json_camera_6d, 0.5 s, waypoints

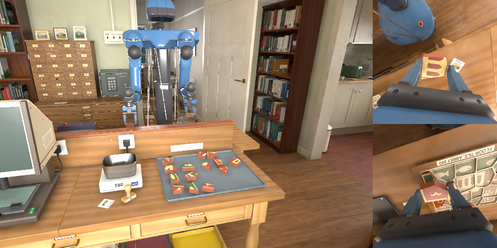R -412 -10 1655, 2 97 24, 99 -5 15, 65. L 34 -86 1859, 0 94 34, 92 13 -36, 63. Base. Camera 642, 0 -94 -34
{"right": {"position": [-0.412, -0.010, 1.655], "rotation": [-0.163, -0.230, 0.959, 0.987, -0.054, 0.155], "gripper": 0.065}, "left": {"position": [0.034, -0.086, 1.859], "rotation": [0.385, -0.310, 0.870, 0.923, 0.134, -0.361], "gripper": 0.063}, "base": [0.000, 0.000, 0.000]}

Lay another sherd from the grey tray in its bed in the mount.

{"right": {"position": [-0.381, 0.041, 1.545], "rotation": [-0.233, -0.161, 0.959, 0.972, -0.075, 0.223], "gripper": 0.055}, "left": {"position": [0.034, -0.086, 1.859], "rotation": [0.385, -0.310, 0.870, 0.923, 0.134, -0.360], "gripper": 0.054}, "base": [0.000, 0.000, 0.000]}
